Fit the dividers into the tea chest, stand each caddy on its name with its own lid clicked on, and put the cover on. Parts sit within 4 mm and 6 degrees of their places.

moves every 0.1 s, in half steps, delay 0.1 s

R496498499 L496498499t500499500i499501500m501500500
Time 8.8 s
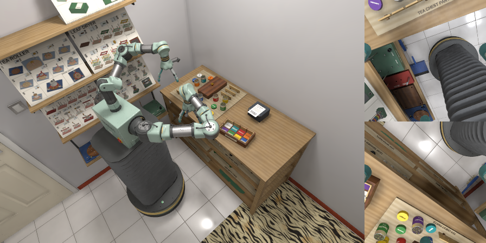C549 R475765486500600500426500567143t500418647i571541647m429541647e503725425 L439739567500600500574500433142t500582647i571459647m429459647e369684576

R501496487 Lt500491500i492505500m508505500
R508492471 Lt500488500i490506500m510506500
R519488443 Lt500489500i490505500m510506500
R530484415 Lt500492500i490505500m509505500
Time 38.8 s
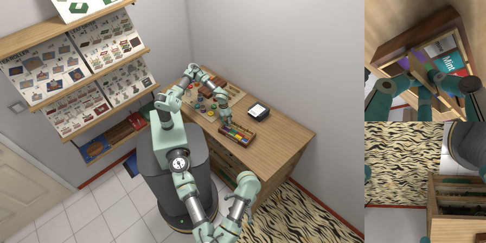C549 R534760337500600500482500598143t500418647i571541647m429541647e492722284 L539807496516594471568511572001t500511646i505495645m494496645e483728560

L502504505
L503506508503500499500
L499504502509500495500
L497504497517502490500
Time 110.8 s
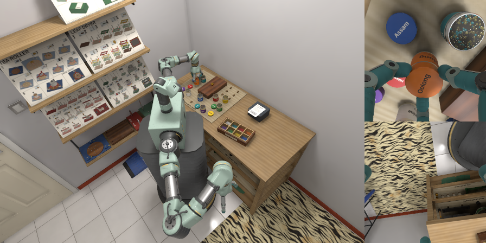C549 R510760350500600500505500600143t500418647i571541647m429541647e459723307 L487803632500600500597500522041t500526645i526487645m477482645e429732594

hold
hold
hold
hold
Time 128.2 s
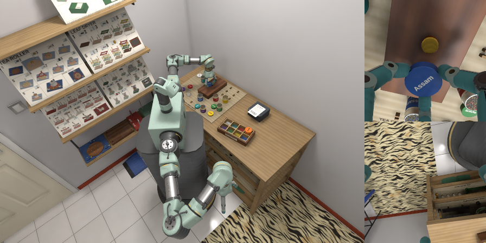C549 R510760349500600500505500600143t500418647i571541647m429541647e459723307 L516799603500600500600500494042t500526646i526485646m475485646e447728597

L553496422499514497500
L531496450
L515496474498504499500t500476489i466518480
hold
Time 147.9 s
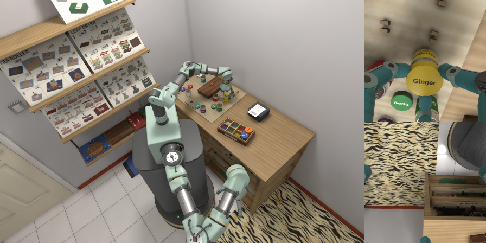C549 R525760344500600500484500599143t500418647i571541647m429541647e483723292 L544805568500600500599500488042t500528646i526484646m475486646e475729569

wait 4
L497496501
hold
hold
hold
L497506501t500470484i461522472m539521473
L497516501t500463478i455526462m545525462
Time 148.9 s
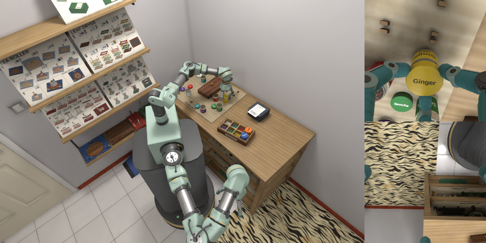C549 R525760344500600500484500599143t500418647i571541647m429541647e483723292 L544806568500600500599500488042t500528646i526485646m475486646e475729569

L498526499t500462477i454526460m546526460
L498528499i453526459
L496530499t500463477
L496536499i454526460
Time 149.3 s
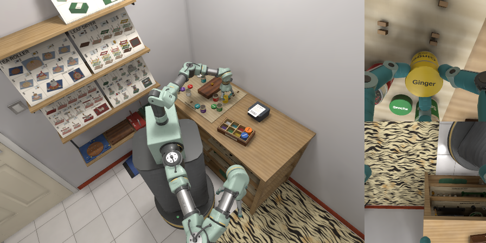C549 R524760344500600500484500599143t500418647i571541647m429541647e483723292 L544808568500600501599500488041t500527645i526485646m475486646e476730569

Lt500463476i454527461
L496530500
L496518500
L496502500
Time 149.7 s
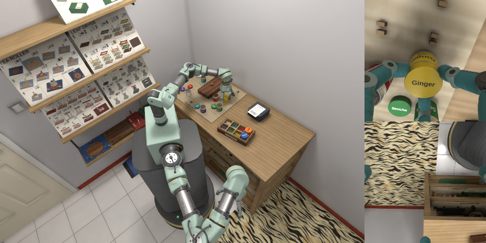C549 R524760344500600500484500599143t500418647i571541647m429541647e483723292 L544808568501600501599499488041t500526644i526485645m476485645e476731569

L496486500
L496470500
L496456500
L496450500
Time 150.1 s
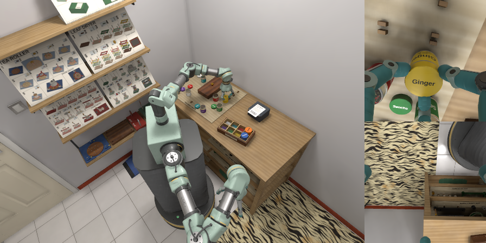C549 R525760345500600500484500599143t500418647i571541647m429541647e483723292 L544807568500600500599501488041t500526645i527486646m476485645e476730569

L496460499
L496476499
hold
hold
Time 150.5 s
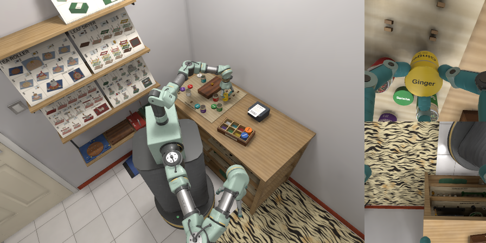C549 R524760344500600500484500599143t500418647i571541647m429541647e482723292 L544801568500600500599500488041t500526645i527486646m476485645e475728570

hold
L498496499
L498496495t500465479i455525464m543527464
L499492476500496500500t500468482i457523469m540525469
L503490449500490500500t500470485i460521473m538523473
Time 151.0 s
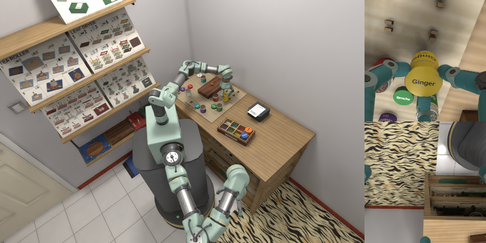C549 R525760344500600500484500599143t500418647i571541647m429541647e483723292 L544801568500600500599500488041t500527645i527486646m476485645e475727570

L507486412500484500500t500472486i462521475m537522475
L510484383500478500500t500473487i464520477m536521476
L510480362500474500500t500473487i465520478m535520477
L510480351500472500500t500474488i466519479m534520478e552492473
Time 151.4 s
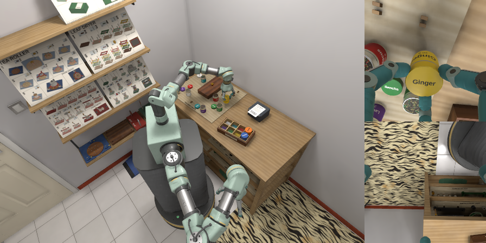C549 R525760344500600500484500599143t500418647i571541647m429541647e483723292 L545800558500600500600500494041t500527645i526485646m475486646e477727569

L510478347500470500500i466519480m534519479
L513478346500470500500
L512478347500470500500t500475488i467519480m533518479
L513478346498470499500
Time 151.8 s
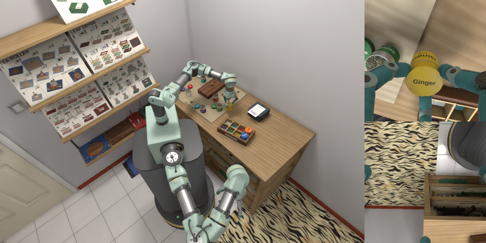C549 R525760344500600500484500599143t500418647i571541647m429541647e483723292 L547797535500600501600500509041t500528645i526485646m475486646e484726564

L512480347498470499500i467518481m533518480
L510480347498470499500
L511480345500470500500
L510478347500470500500
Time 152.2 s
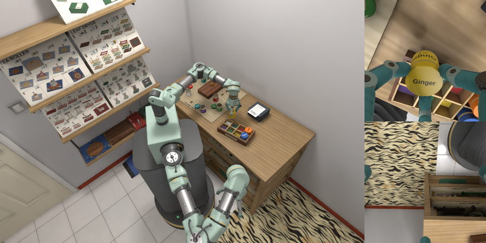C549 R525760344500600500484500599143t500418647i571541647m429541647e483723292 L550794512500600501597500525042t500528645i526486646m476486646e496726556

L511478349500470500500
L511480360498472499500
L509482383498476499500
L506486410498482499500
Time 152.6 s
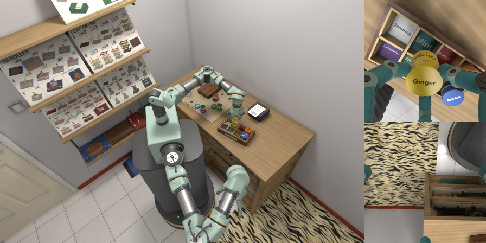C549 R525760344500600500484500599143t500418647i571541647m429541647e483723292 L552791489500600501592500539042t500528645i526486646m476486646e508727544

L503490445
L500494472
hold
hold
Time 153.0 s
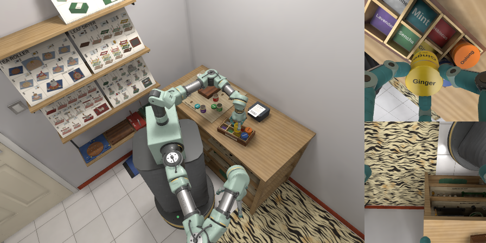C549 R525760344500600500484500599143t500418647i571541647m429541647e483723292 L553790477500600500589500546042t500528645i526486646m476486646e514727536

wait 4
L497498503i468518481
hold
hold
L499516504500498500500
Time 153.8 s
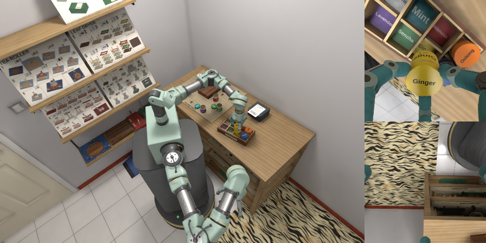C549 R525760344500600500484500599143t500418647i571541647m429541647e483723292 L553790477500600500589500546042t500528645i527486646m476485646e514727536

L499534502499498502500
L499550502
L499556502
L499558502
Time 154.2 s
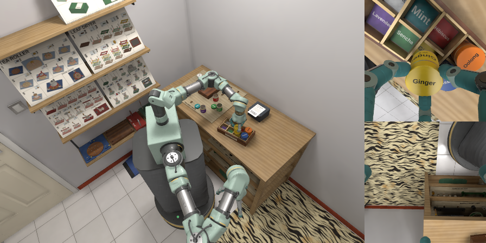C549 R525760344500600500484500599143t500418647i571541647m429541647e483723292 L553795477499600500588501547042t500528645i527486646m476485646e514730536

L497558501
L497552501
L497546501
L497530501
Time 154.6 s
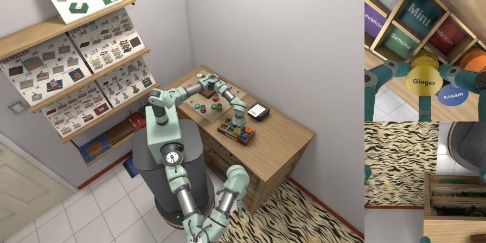C549 R525760344500600500484500599143t500418647i571541647m429541647e483723292 L553804477499600500588501547042t500528645i527486646m476485646e514736535

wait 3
Lt500481492i475514488m525515487
Lt500493498i491505497m509505497
Lt500501500i501500500m499500500
Lt500502500i501499500m498499500
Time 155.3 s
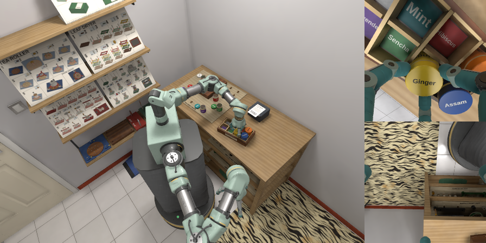C549 R525760344500600500484500599143t500418647i571541647m429541647e483723292 L553807477499600500588501547043t500529646i528486646m475485646e514738535

Lt500503500i502499500m498499500
Lt500503500i503498500m497498500
Lt500506500i504497500m494497500
Li502498500m495498500
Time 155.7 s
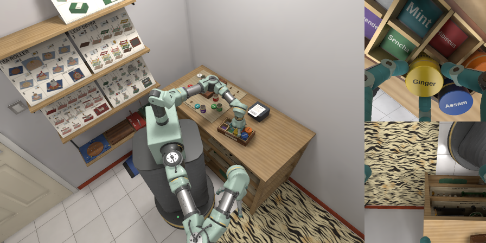C549 R525760344500600500484500599143t500418647i571541647m429541647e483723292 L553807477499600500588501547050t500532646i531484647m472483646e513738535

Lt500503501i501498500
Li500499500
L497494501
L497474501
L495452507t500501500
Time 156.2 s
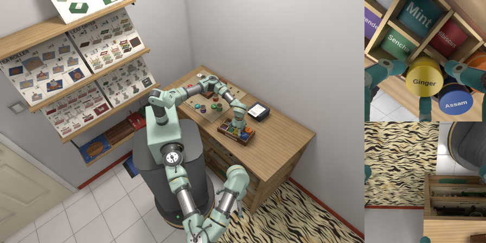C549 R525760344500600500484500599143t500418647i571541647m429541647e483723292 L553807477499600500588501547058t500536647i532482647m468482646e514738535

L485430526
L470422553
L453438585
L439458609
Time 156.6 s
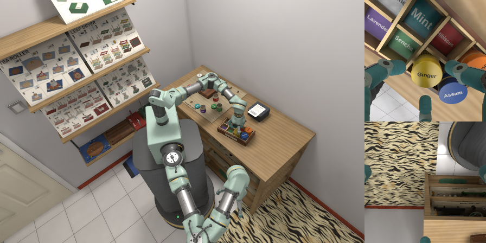C549 R525760344500600500484500599143t500418647i571541647m429541647e483723292 L552799480499600500588501547058t500537647i532482647m468482646e512733538

L430480625
L425490632
L425496633
L425496633
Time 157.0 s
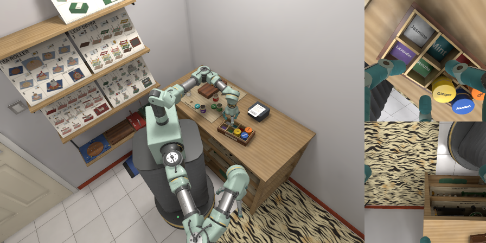C549 R525760344500600500484500599143t500418647i571541647m429541647e483723292 L543794497500600500588501547058t500537647i532482647m468482646e500729553

L422498635
L422498635
L422498635
L424498635
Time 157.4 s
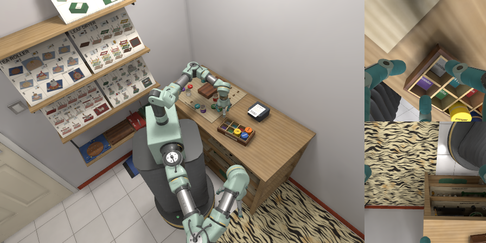C549 R525760344500600500484500599143t500418647i571541647m429541647e482723292 L531794517499600500588501547058t500537647i532482647m468482646e481728566

L424498635
L424498635
L425498633
L425498633
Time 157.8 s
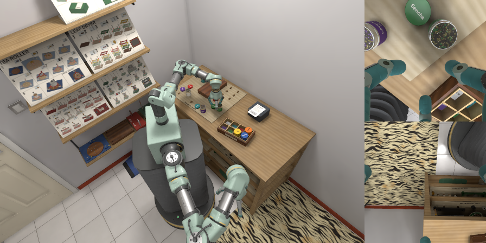C549 R525760344500600500484500599143t500418647i571541647m429541647e483723292 L520794538499600499588501547058t500537647i532482647m468482646e461727575

L423498633
L423498633
L423498633
L425498633503500499500
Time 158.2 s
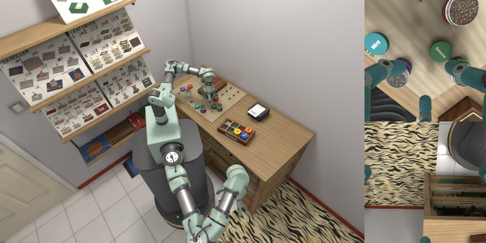C549 R525760344500600500484500599143t500418647i571541647m429541647e483723292 L509794558499600499588501547058t500537647i532482647m468482646e442727578

L424498635
L424498635
L422498635
L423496633
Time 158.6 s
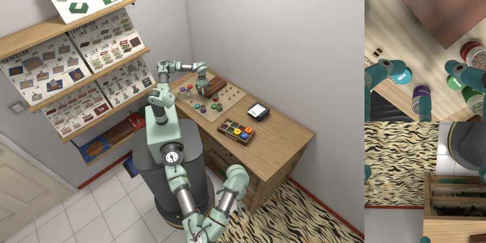C549 R525760344500600500484500599143t500418647i571541647m429541647e483723292 L498794578500600500588500547058t500537647i532482647m468482646e428726577

L423496633
L425496633e470502494
L425496633e482504497
L425498632e494504500
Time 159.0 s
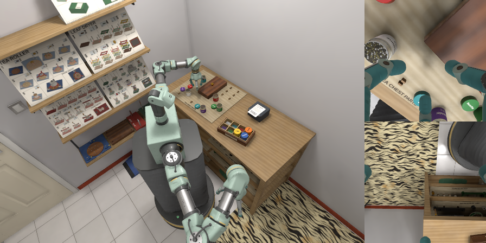C549 R525760345500600500484500599143t500418647i571541647m429541647e483723292 L486794599500600500588500547058t500537647i532482647m468482646e420726576

L423500631e506502500
L428504624e518500503
L441520599e527502502
L459534570e527504502
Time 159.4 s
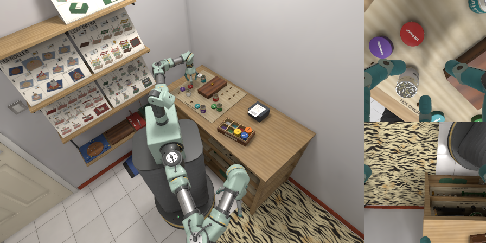C549 R525760345500600500484500599143t500418647i571541647m429541647e483723292 L475794619500600500588500547058t500537647i532482647m468482646e420726576

L476532538e521504502
Le511502500
hold
L497500501
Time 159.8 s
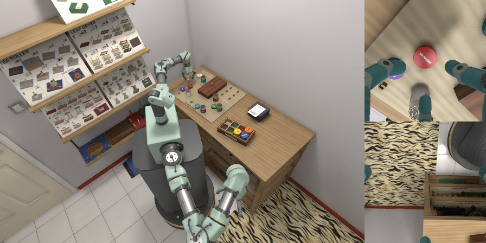C549 R525760345500600500484500599143t500418647i571541647m429541647e483723292 L470799628500600500588500547058t500537647i532482647m468482646e424727577

hold
hold
L500514496
L498532495
L498554495
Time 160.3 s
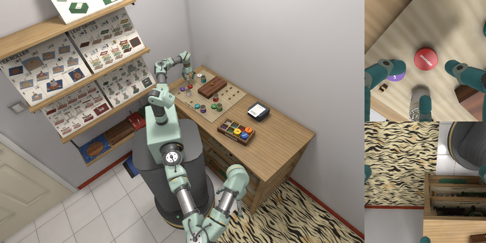C549 R525760345500600500484500599143t500418647i571541647m429541647e483723292 L470800628500600500588500547058t500537647i532482647m468482646e424727577

L498566495499500497500
L499570497
L499566497
L499558497
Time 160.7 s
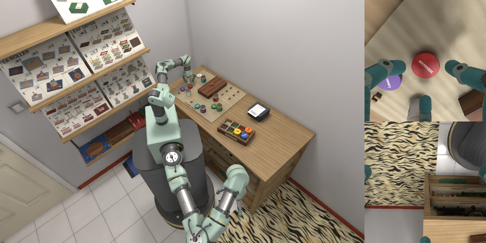C549 R525760345500600500484500599143t500418647i571541647m429541647e483723292 L470809628500600500588500547058t500537647i532482647m468482646e426728577

L499548497
L498532499
hold
hold
